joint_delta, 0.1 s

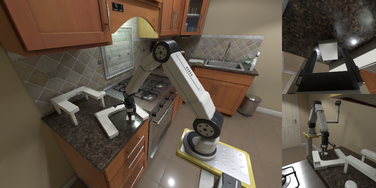R joints 7 37 109 0 35 -42, 537 -55 28, 0 0 -100, 58 -82 0, 68. Camera 158 404 557, 46 -73 -50, -84 -54 0

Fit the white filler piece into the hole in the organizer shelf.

R500500500500500500460
